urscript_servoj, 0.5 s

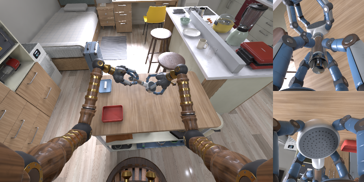R joints 21 23 -25 94 45 -98 -120, 721 -101 117, 15 58 -80, -75 59 29, 87, tips 0 -53 178, 53 0 178, 0 53 178, -53 0 178. L joints 21 26 -26 94 66 -95 37, 711 32 202, 8 -82 -57, -98 -17 11, 28, tips 0 24 177, 24 0 178, 0 -24 177, -24 0 178. Torso joints 405. Base. Head 2 53. Camera 112 2 861, 60 2 -80, 3 -100 0
servoj([0.3654, 0.4082, -0.4277, 1.6439, 0.7867, -1.7151, -2.0989]) # right
rq_move(141) # right
set_thumb([0.000, -0.053, 0.178]) # right
set_index([0.053, 0.000, 0.178]) # right
set_middle([0.000, 0.053, 0.178]) # right
set_ring([-0.053, 0.000, 0.178]) # right
servoj([0.3717, 0.4540, -0.4535, 1.6375, 1.1436, -1.6602, 0.6462]) # left
rq_move(218) # left
set_thumb([0.000, 0.024, 0.177]) # left
set_index([0.024, 0.000, 0.178]) # left
set_middle([0.000, -0.024, 0.177]) # left
set_ring([-0.024, 0.000, 0.178]) # left
set_torso([0.405])
set_base([0.000, 0.000, 0.0000])
set_head([0.0305, 0.9188])

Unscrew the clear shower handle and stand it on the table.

servoj([0.3661, 0.4074, -0.4272, 1.6448, 0.7864, -1.7148, -2.0998]) # right
rq_move(161) # right
set_thumb([0.000, -0.028, 0.168]) # right
set_index([0.015, 0.001, 0.163]) # right
set_middle([0.001, 0.016, 0.163]) # right
set_ring([-0.015, -0.001, 0.163]) # right
servoj([0.2998, 0.4401, -0.3504, 1.6355, 1.1158, -1.6952, 1.5756]) # left
rq_move(237) # left
set_thumb([0.000, 0.000, 0.163]) # left
set_index([-0.012, 0.000, 0.154]) # left
set_middle([-0.001, 0.011, 0.153]) # left
set_ring([0.011, 0.002, 0.154]) # left
set_base([0.000, 0.000, -0.0001])
set_head([0.0306, 0.9163])
